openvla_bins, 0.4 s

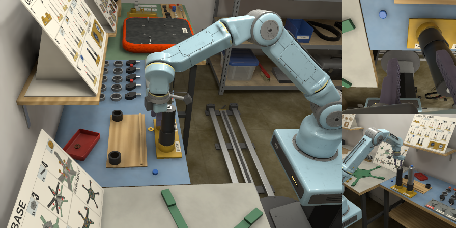R -42 24 1059, -5 80 59, -32 -58 75, 43. Camera 848, 6 -80 -59

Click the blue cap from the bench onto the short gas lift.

124 203 141 129 125 124 106
